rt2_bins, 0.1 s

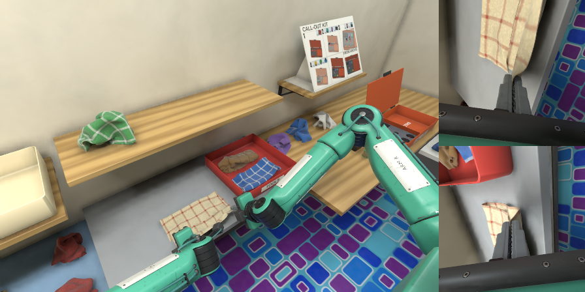R 604 -84 886, 72 0 -69, -69 0 -72, 2. L 603 141 885, 71 1 -71, -71 -1 -71, 2. Base. Camera 183 281 1605, 64 -46 -61, -58 -81 -1

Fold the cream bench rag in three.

0 135 128 132 128 141 129 255 135 128 132 128 141 128 254 128 128 128
